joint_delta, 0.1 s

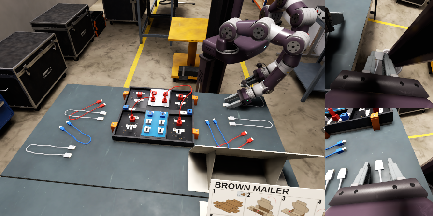R joints -11 73 11 111 -49 44 15, 214 -278 19, -53 -63 -57, -77 64 0, 50. L joints -30 43 50 96 84 45 -11, 172 -59 39, -51 -52 -68, -72 69 1, 23. Torso joints 768. Base. Camera 680 -1145 837, -57 45 -69, 62 79 0

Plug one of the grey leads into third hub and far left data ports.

R500500500500501500499460 L500500500500500500500477 B500500500
